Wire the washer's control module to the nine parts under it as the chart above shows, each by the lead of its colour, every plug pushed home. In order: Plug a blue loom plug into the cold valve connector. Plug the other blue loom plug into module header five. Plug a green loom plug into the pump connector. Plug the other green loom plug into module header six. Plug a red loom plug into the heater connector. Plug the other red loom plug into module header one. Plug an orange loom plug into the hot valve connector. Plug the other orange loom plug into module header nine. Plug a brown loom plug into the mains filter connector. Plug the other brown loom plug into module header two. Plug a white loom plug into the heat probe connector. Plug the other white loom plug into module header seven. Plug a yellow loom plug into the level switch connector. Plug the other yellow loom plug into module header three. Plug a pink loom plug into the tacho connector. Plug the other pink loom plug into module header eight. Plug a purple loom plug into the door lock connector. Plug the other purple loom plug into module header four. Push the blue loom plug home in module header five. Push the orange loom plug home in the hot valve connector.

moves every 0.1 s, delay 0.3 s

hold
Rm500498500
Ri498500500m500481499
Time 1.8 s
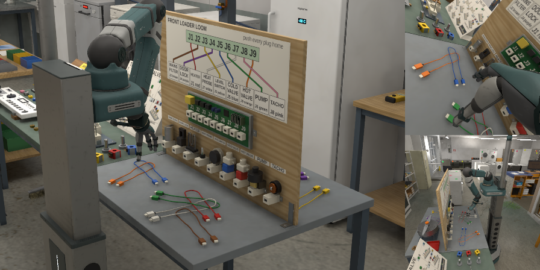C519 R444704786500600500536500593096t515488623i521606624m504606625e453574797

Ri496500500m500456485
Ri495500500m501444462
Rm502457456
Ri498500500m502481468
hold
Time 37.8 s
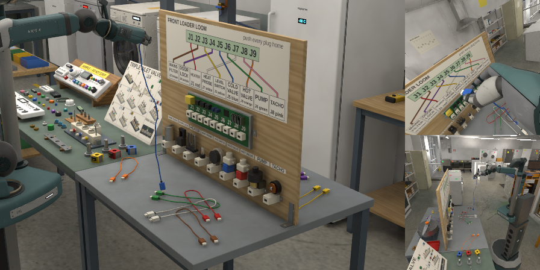C519 R450594761531543585591513460004t516534624i515562625m507545563e331587685

Rt501516494 B501501442
R499500500 B501501451
B501501462
B501501473
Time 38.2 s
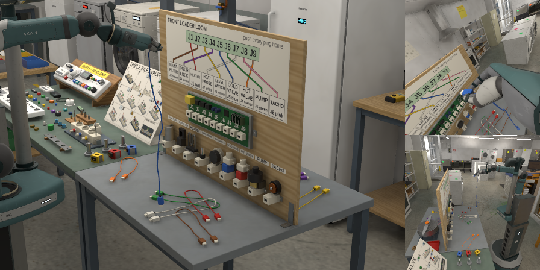C519 R461594733548543576580513442004t516534624i515562625m507545563e328587684

R500500501 B501501486
B499501493
R500499501 B491501488
B480502476
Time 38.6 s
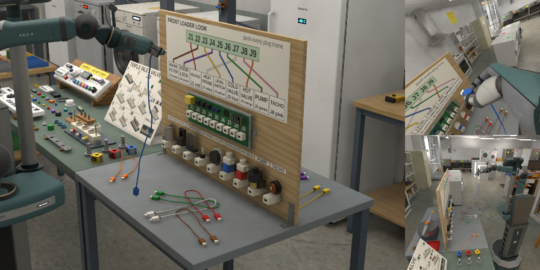C519 R464594720555543571574513434004t515534624i515562625m507545563e326587684

R498499501 B469502468
B459502462
R499500501 B452502452
B446503442
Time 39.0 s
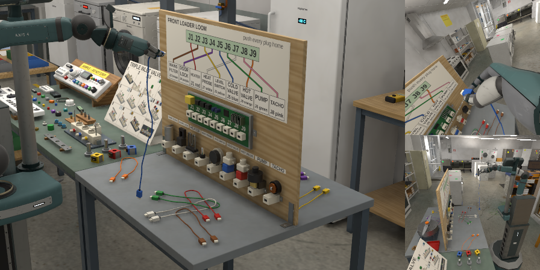C519 R462594713561543567569513429004t515534624i515562625m507545563e323587687

R499500499 B442503436
B440503433
B441503432
R501500499 B443503433
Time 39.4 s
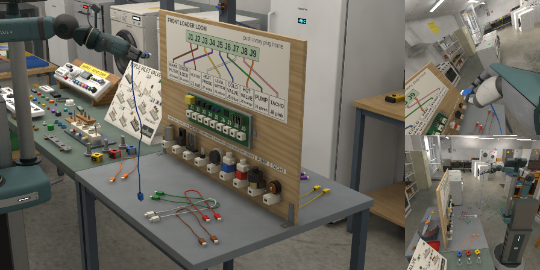C519 R452594708570543557557513419004t515534624i515562625m507545563e310587705

B447503438
B453502445
R500500500 B462501456
B471501466
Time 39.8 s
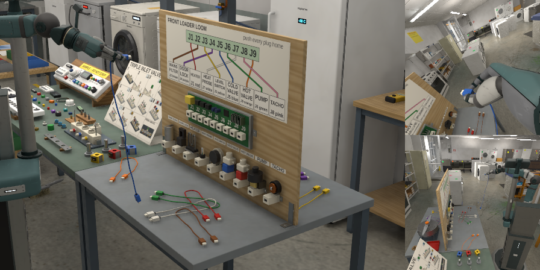C519 R435594702582543538536513408004t515534624i515562625m507545563e297587730

R501500498 B481500478
R501500499 B491500492
B492500502
B482500510
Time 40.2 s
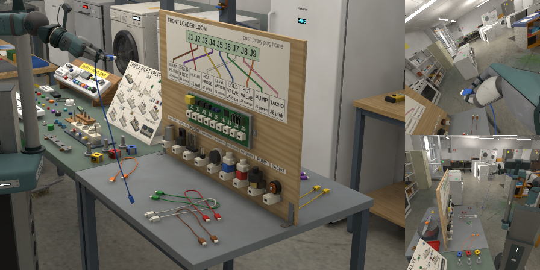C519 R425594701586543526523513404004t515534624i515562625m507545563e292587749

B466499519
R499498507 B453498530
B445498535
R499500501500500500500 B444498534
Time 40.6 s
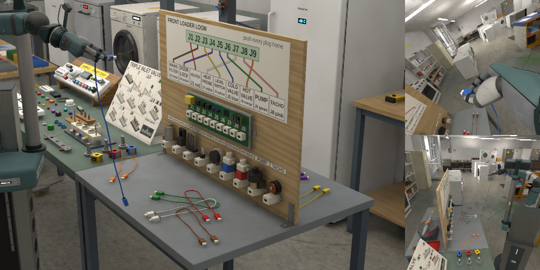C519 R425595707586543528524513404004t515534624i515562625m507545563e292587754

R499500499 B448498532
B457498528
B470498519
B486499509
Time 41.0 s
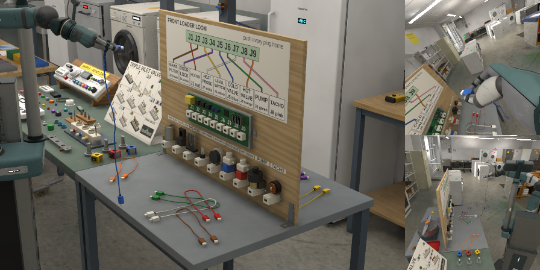C519 R426594739583543534532513406004t515534624i515562625m507545563e289587776

hold
hold
hold
hold
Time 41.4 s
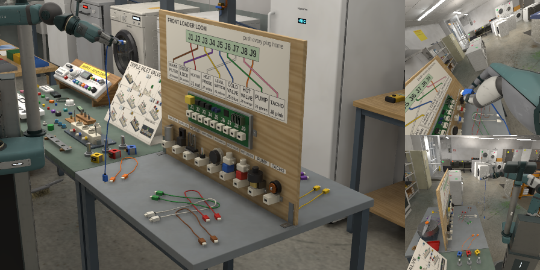C519 R426594761581543539538513408004t515534624i515562625m507545563e287587789

hold
hold
B500500500
hold
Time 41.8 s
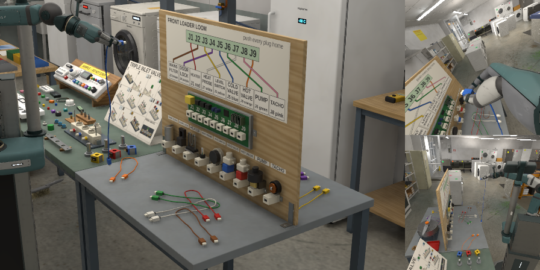C519 R426594760581543539538513408004t515534624i515562625m507545563e287587788

hold
hold
hold
hold
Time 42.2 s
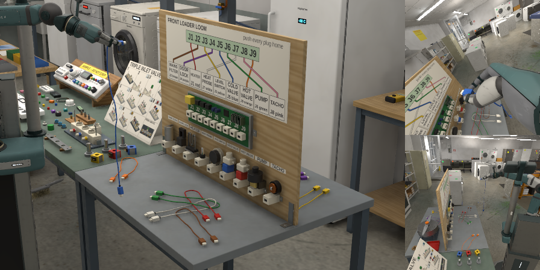C519 R426594760581543539538513408004t515534624i515562625m507545563e287587788

hold
hold
hold
hold
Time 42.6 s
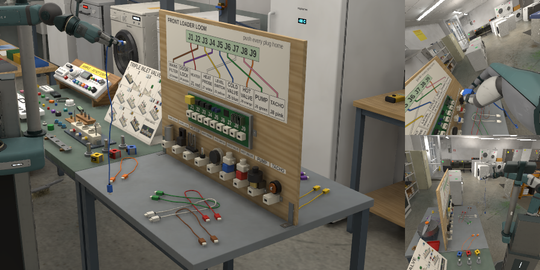C519 R426594760581543539538513408004t515534624i515562625m507545563e287587788

hold
hold
hold
hold
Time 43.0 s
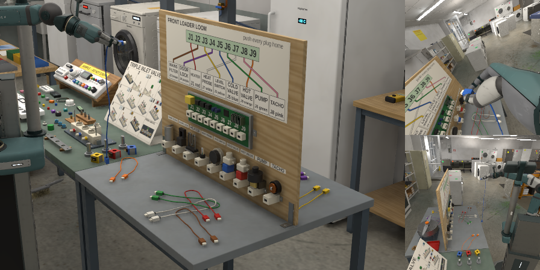C519 R426594760581543539538513408004t515534624i515562625m507545563e287587788

hold
hold
Rt502516495i503482493
hold
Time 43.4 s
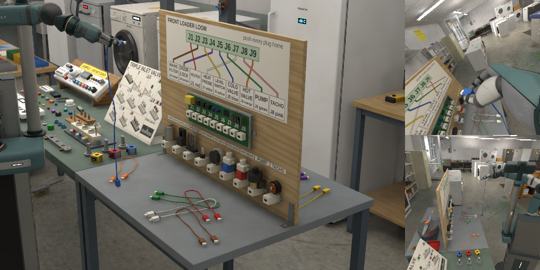C519 R426594760581543539538513408004t515534624i515562625m507545563e287587788

hold
hold
hold
hold
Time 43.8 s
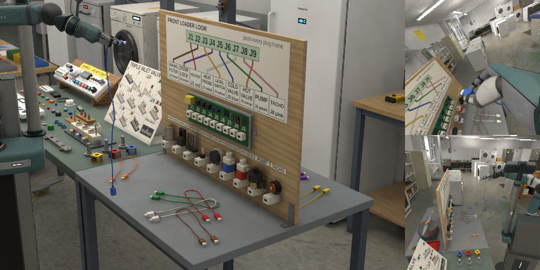C519 R426594760581543539538513408004t515534624i515561625m507545563e287587788

hold
hold
hold
hold
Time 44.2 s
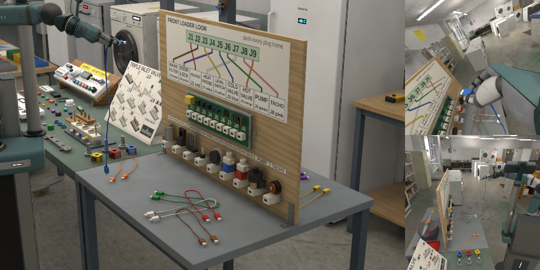C519 R426594760581543539538513408004t515534624i515561625m507545563e287587788

hold
R500500501
R504500504500499500500
R509500509500497499500
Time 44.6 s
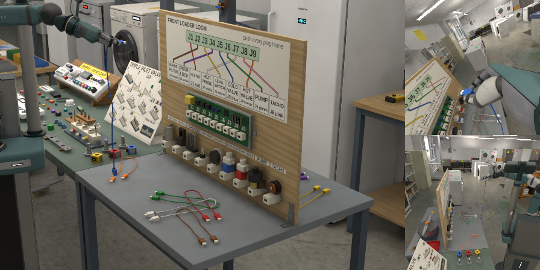C519 R426594760581543539538513408004t515534624i515561625m507545563e287587788

R517501518499495499500
R524501528499493498500
R530501537499491497500
R532502543499490497500
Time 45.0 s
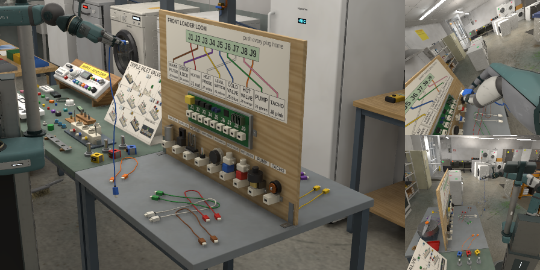C519 R429594763580543541540512409004t515534624i515561625m507545563e288587788

R532502548499489497500
R530502550499489497500
R527501552499489497500
R525503553500490497500
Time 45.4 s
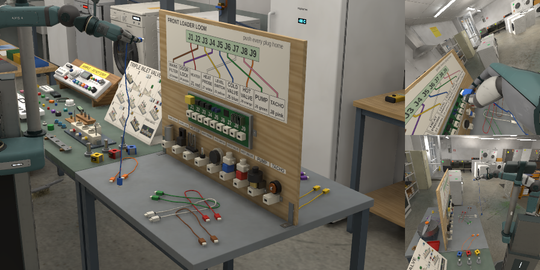C519 R440595776576541550551510414004t515534624i515561625m507545563e297586785

R523510554500490497500
R520519555500490497500
R518529556500490496500
R516539555500490497500
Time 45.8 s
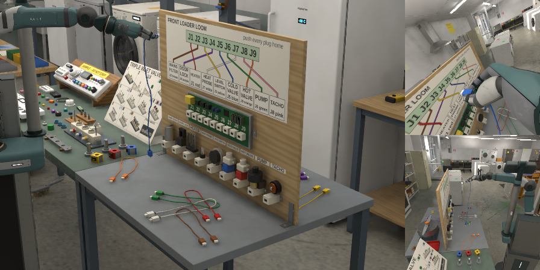C519 R454597801568539562565506424004t515534624i515561625m507545563e309587786

R512544550500492497500
R509543543500493498500t503517495
R505533530500495498500
R502523518500497499500
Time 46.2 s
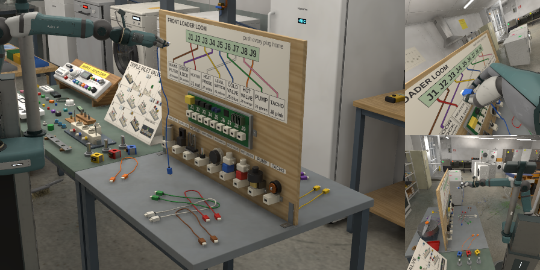C519 R462610824561537570575502434004t515534624i515561625m507545563e319590789

R500511509
hold
hold
R499500500
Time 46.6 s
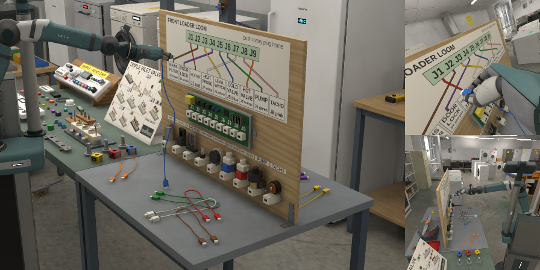C519 R464623835557536574579500439004t516534625i515561625m507545563e326592792

hold
hold
R498500491500501500500
R496501478500503500500
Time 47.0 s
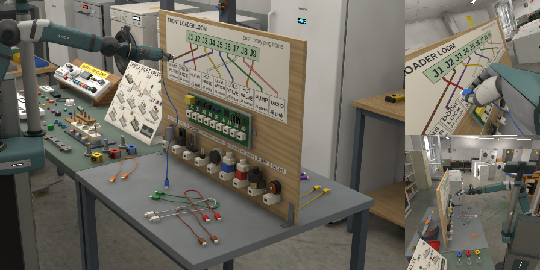C519 R464624836557536574579501439004t516534625i515561625m507545563e326592793

R493502462500506500500
R490503449500508500500
R486504442500510500500
R483506439500510500500
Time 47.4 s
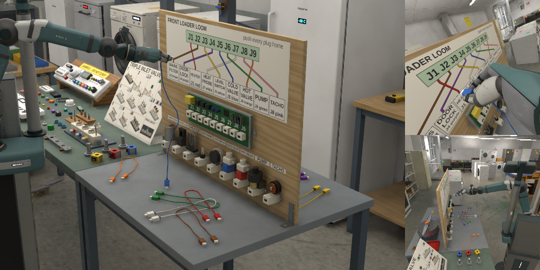C519 R463624829559536572577501436004t516534625i515561625m507545563e325591792

R483510440500510500500
R484516441500510500500
R486522442499511500500
R486527443499511501500
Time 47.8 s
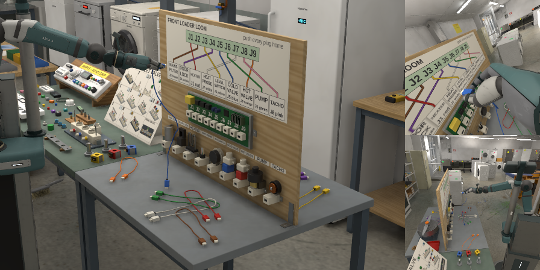C519 R457626805569535563567500426004t516534625i515561625m507545563e316589787

R485530445500511501500
R483531447500510500500
R485536450500510500500
R490542454500509500500
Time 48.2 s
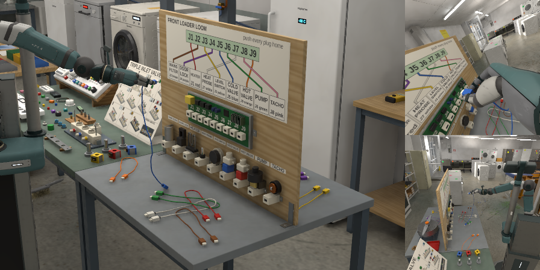C519 R451635783577536553557500418004t516534625i515561625m507545563e311588784

R499548460500508500500
R508553467500506500500
R514555474500504500500t501517494
R517556478499503500500
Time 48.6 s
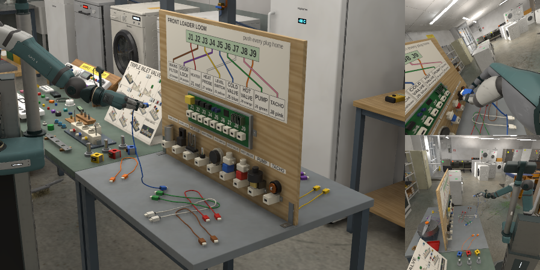C519 R445653760584535541543500410004t516534625i515561625m507545563e314588782

R521556484
R525555492
R528553502500499500500
R531551511500497500500
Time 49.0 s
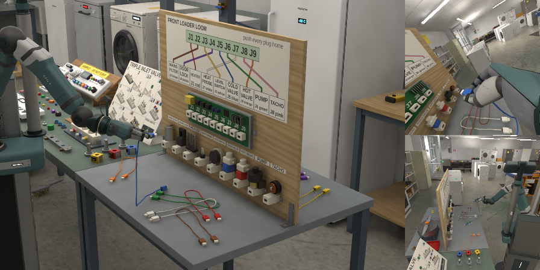C519 R451677750586536536538500408004t516534625i515561625m507545563e333595775

R533548518500496500500
R535546522500495500500
R537543525500495500500
R539538527500495500500
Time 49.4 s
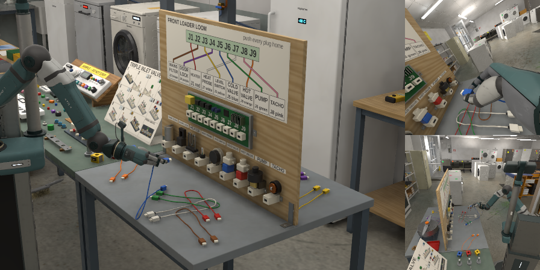C519 R464700752585536539541500409004t516534625i515561625m507545563e355611770

R542533530500494500500
R545528533500494500500
R544521533500494500500
R543515531500495500500
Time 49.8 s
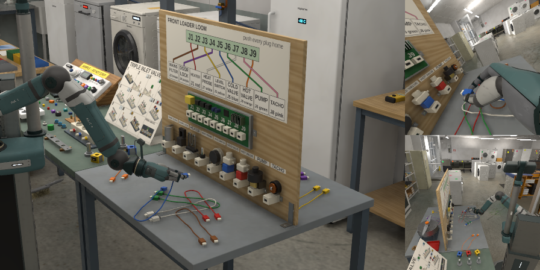C519 R479716761582536545548500412004t516534625i515561625m507545563e370629772

R535509525500496500500
R524504517
R513500509500499500500
hold
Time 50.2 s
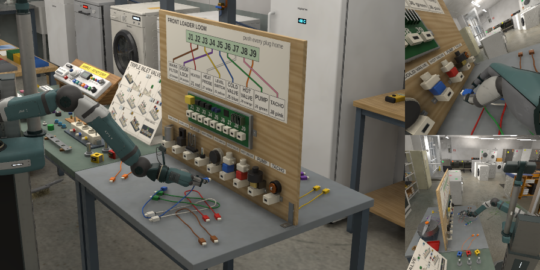C519 R498727775578536551555500416004t516534625i515561625m507545563e379648778

R501498501
hold
hold
hold
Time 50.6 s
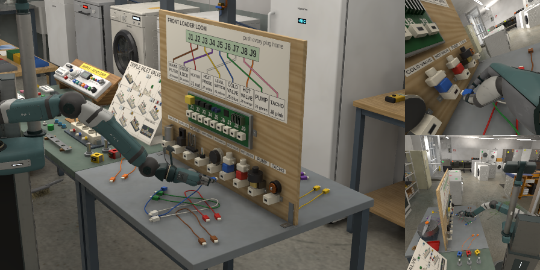C519 R505729780577536553557500418004t516534625i515561625m507545563e381655780

hold
R500499500500500500500
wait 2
R500499500501500499500
R503500502503501497500
R506501504505501496500
R505502504504500497500
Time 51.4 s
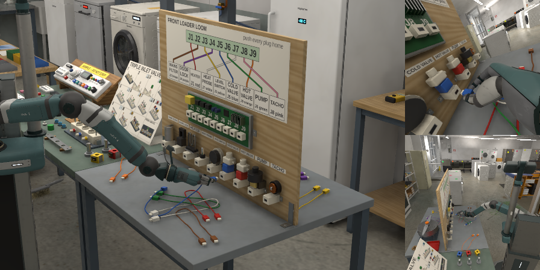C519 R505728780577536553557500418004t516534625i515561625m507545563e381655780

R503500502501500498500
R503499502
R505500503
R506500504500499500500
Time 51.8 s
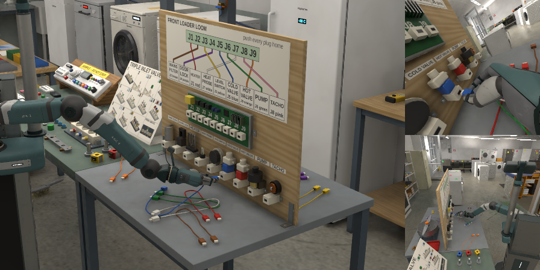C519 R507728781578529555557502418004t516534625i515561625m507545563e381658780

R505500504
R504498502502500497500
R504498502505501494500
R504499502506501492500
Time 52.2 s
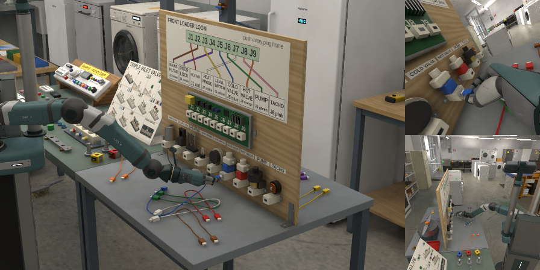C519 R509728782578529555557501418004t516534625i515561625m507545563e382661781

R504499502505501492500t502519493i503484494
R502500501503500495500
R502499501
hold
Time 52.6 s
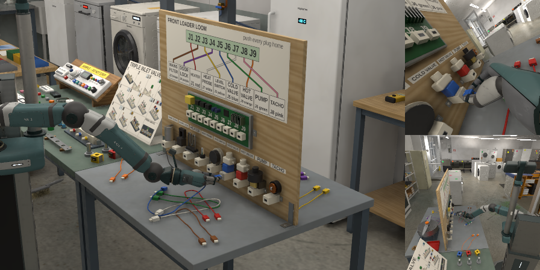C519 R510728783581519556556502417004t515534624i516561625m507545563e382665781

hold
hold
hold
hold
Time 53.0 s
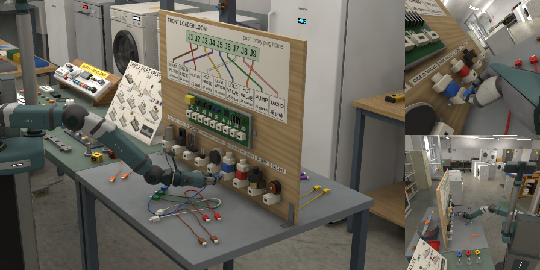C519 R510727783581516556556502417004t515534624i516561625m507545563e382667781

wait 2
Rt503522491i503480492
R502500502t505534484i506469485m500500501
Rt506538480i507465481
R503500503
R504500504i508464481
R505500504
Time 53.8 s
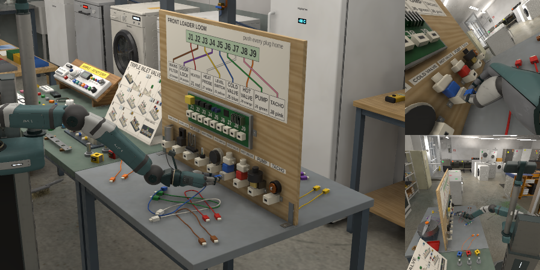C519 R511728783581516556556502417003t515535624i516561625m507545563e382667781

R504500504
R505499505
R507500506500499500500
R507501507
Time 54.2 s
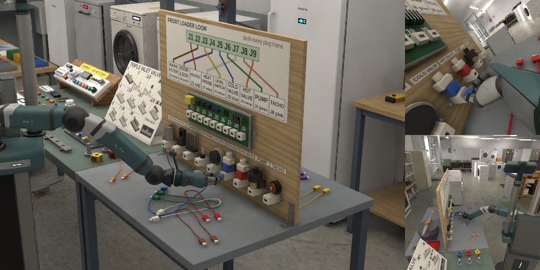C519 R511728784581516556557502418003t515535624i515561625m507545563e382669781

R507501507
R507501507
hold
R507501507
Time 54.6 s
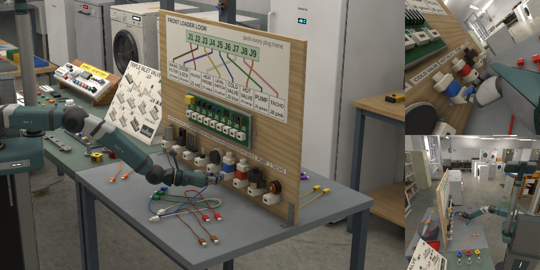C519 R512727784581516556557502418002t515536624i515561625m507545563e382670782

Rt505535482i507465482m500500499
R505501505t504529487i505471487
R503501503t504525489i505474489
R501501502500500500500t503522491i504477491
R500501501t503521492i503478492
R500501500t502514495i502483494m500500502
Rt500502499i499494498m500498507
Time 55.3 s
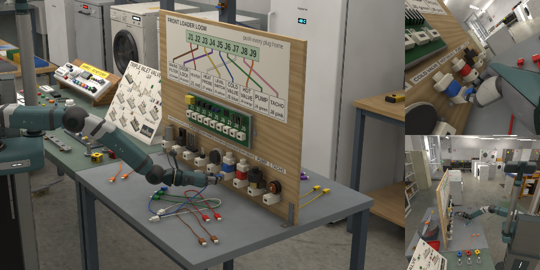C519 R512727784581516556557502418003t515536624i516562625m507545562e382669782

Rt500493500i500502500m500497509
R500501500500500500500t500492500i500503500m500499510
Rt501492501i500503500m499501508
Rt500496501m499502506
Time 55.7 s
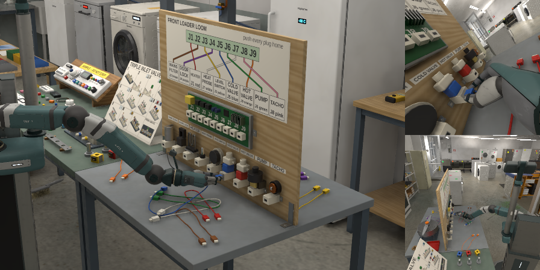C519 R511728784581516556557502418003t515535624i515563625m507544564e382668781

R501500501t500499500m499501505
R501500502t500501500m500502505
Ri500499500
hold
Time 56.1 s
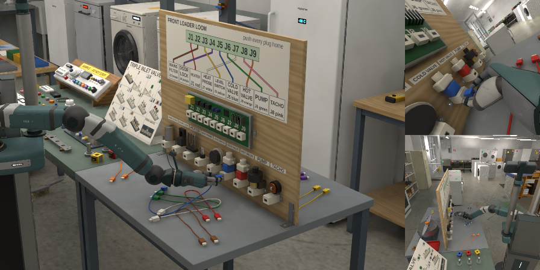C519 R511728784581516556557502418013t515527624i515566625m506543573e382668781

hold
Rm500500501
hold
R492498494500501500500
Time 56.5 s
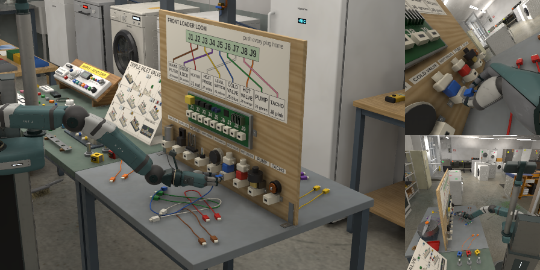C519 R511728784581516556557502418013t515527624i516566625m506544576e382668781

R480496485500502500500t500497500i500503500
R466491476499503501500t500496500i500504500m499500500
R457485470498504503500m500500498
R463468472496504510500
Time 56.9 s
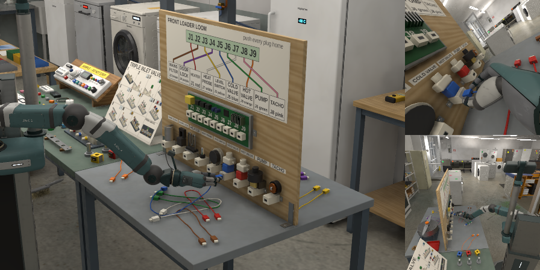C519 R509727782582516555556502417012t515527624i516566625m506544576e382667781

R475448479493502517500
R482436484492500521500
R484434485492499522500
R487443486493498519500
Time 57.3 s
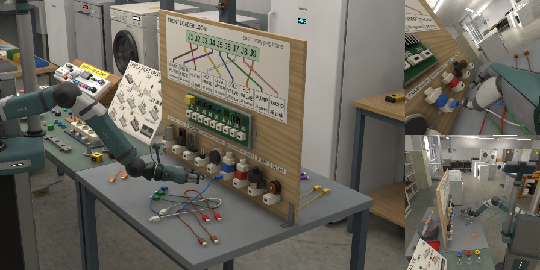C519 R494718770583526550551504414018t515524624i516569625m506544575e377645776

R490457489495498515500
R495474494497499509500
R498489498499499504500
hold
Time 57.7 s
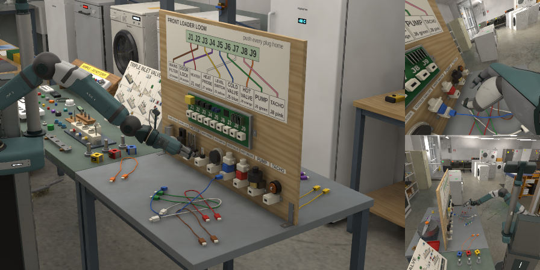C519 R487693764570553547550510414018t515524624i516570625m506544575e363618775

hold
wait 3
R500501500
hold
hold
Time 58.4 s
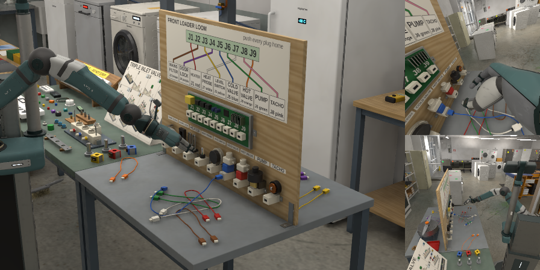C519 R486689763567558547551511414018t515524624i516570625m506544575e359614775

hold
B506500502
B520500506
R501500498500500500500 B534500510
R501501496 B539500512
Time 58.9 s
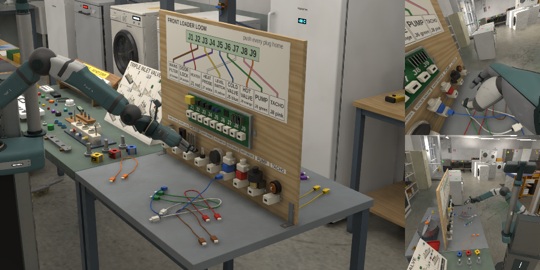C519 R486689763567558547551511414018t515524624i516570625m506544575e359614775

B533500510
B518500507
hold
R499499502
